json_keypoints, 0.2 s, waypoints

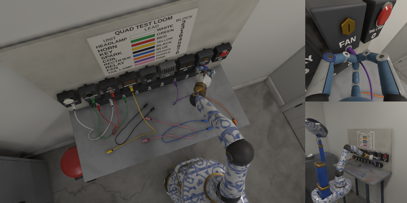R 679 -130 184, 71 -57 -42, -70 -60 -38, 0, tips 0 -6 131, 7 4 134, -8 3 134. Base. Camera 256 315 1225, 30 -10 -95, -31 -95 0
{"arm": {"points": [593.8, -61.7, 233.6, 686.0, -123.8, 187.4, 671.9, -135.8, 179.7], "thumb": [0.0, -5.9, 130.8], "index": [7.5, 4.0, 133.8], "middle": [-8.0, 3.5, 133.9]}, "base": [0.0, 0.0, 0.000]}

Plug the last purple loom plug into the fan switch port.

{"arm": {"points": [594.0, -61.6, 233.4, 690.4, -120.1, 189.4, 667.6, -139.4, 177.0], "thumb": [0.0, 6.1, 119.8], "index": [-14.5, -9.1, 110.8], "middle": [14.9, -8.5, 111.0]}, "base": [-0.3, -0.1, 0.000]}
